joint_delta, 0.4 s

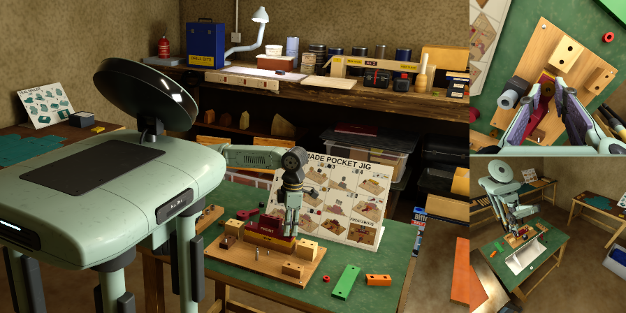R joints -30 103 74 116 72 99 -31, 583 -208 942, 0 0 -100, -85 -53 0, 25. Torso joints 618. Base. Camera -629 -658 1691, 82 45 -36, 49 -87 2

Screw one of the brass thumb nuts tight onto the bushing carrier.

R498502502502500495963491 T502 B500500500
